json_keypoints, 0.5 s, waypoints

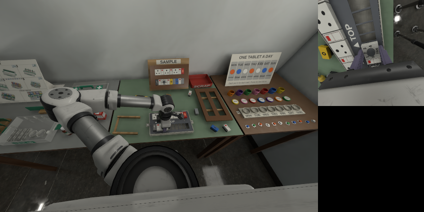R 544 -60 47, 0 1 -100, -100 -1 0, 44. Base. Head -4 53. Camera 243 -5 649, 61 -5 -79, -8 -100 0
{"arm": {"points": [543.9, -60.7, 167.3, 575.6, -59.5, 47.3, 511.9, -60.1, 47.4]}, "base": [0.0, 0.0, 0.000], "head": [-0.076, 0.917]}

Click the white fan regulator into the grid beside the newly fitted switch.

{"arm": {"points": [544.5, -59.9, 159.6, 570.8, -58.9, 39.4, 517.1, -59.5, 39.7]}, "head": [-0.079, 0.917]}
